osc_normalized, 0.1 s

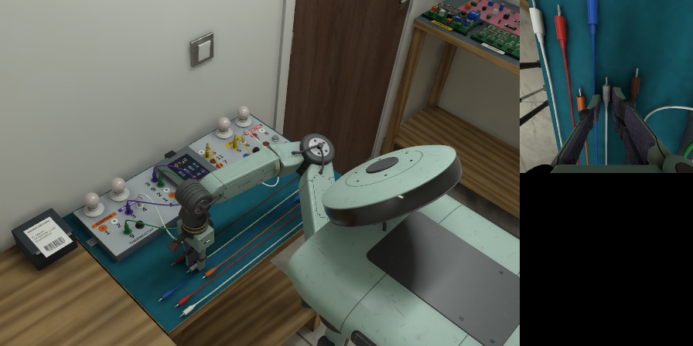R 553 117 883, 0 0 -100, 100 1 0, 18. Base. Camera -166 676 2112, 48 -52 -70, -70 -71 5

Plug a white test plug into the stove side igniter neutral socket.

[0.000, 0.000, 0.000, 0.000, 0.000, 0.000, 0.83, 0.000, 0.000, 0.000]
